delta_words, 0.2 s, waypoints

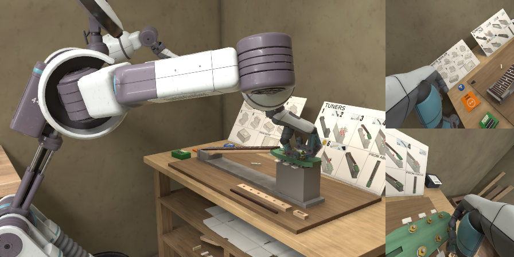R 337 397 1220, 7 100 -4, 90 -8 -43, 0, tips 20 43 133, 27 71 136, 9 56 79. L -82 215 1881, 1 100 0, -94 0 -35, 42, tips 22 -16 147, 21 -101 148, 9 -55 93. Base. Camera 566, -1 23 97, 100 4 0

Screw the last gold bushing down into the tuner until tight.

R right 0 tipaway 0 open 3t500496500i500503500m500500500 L near 1 tipaway 0 close 1t499499499i500500500m500500499 B500500500
